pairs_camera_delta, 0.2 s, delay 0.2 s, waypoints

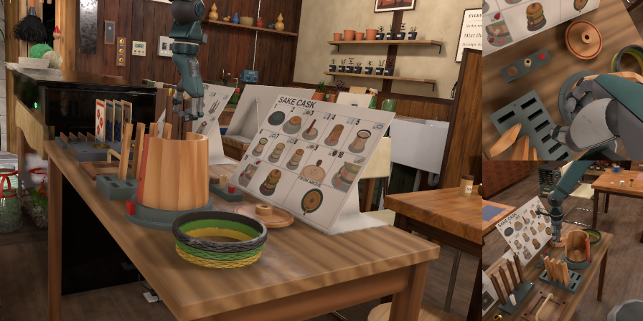R -159 -124 1067, -53 66 53, 55 75 -38, 13, tips 16 46 122, 23 72 99, 5 75 105. Base. Camera 323, 9 -98 -20

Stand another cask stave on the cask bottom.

position x=-25 y=-8 z=+29 rotation rx=+3.3 ry=-32.0 rz=-6.7 grip=+1 thumb thumb_x=+1 thumb_y=+1 thumb_z=-1 index index_x=+0 index_y=+1 index_z=+0 middle middle_x=+0 middle_y=+1 middle_z=+0 | base forward=+0 left=+0 turn_left=+0.0
